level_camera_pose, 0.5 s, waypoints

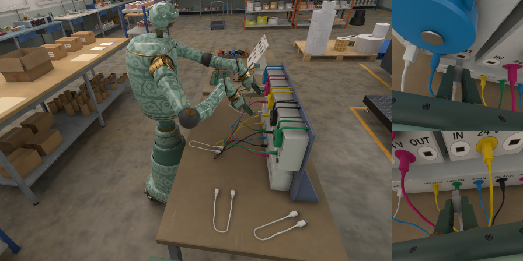R 258 630 1025, 66 75 -3, -3 -1 -100, 15. L 344 603 1206, 65 75 -10, -17 2 -98, 15. Base. Camera 1674, -3 58 81, 100 5 0
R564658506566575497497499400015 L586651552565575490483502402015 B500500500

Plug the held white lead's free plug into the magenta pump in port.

R564658506566575497497499400000 L587651551565575490483502402000
